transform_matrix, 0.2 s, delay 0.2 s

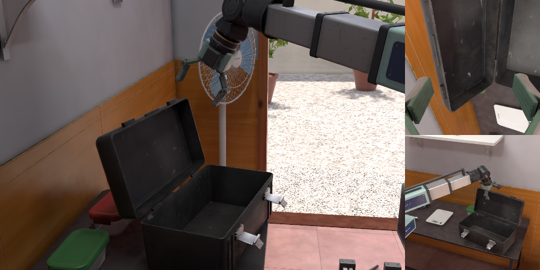R 534 613 387, 11 51 -85, -20 -83 -52, 96. Base. Camera -563 399 625, 94 17 -30, 17 -98 -3
matrix: 0.974 -0.195 0.113 0.534 -0.225 -0.832 0.506 0.613 -0.005 -0.519 -0.855 0.387; gripper: 0.096
base: 0.000 0.000 0.000

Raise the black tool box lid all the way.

matrix: 0.974 -0.193 0.116 0.533 -0.225 -0.825 0.518 0.606 -0.004 -0.531 -0.847 0.387
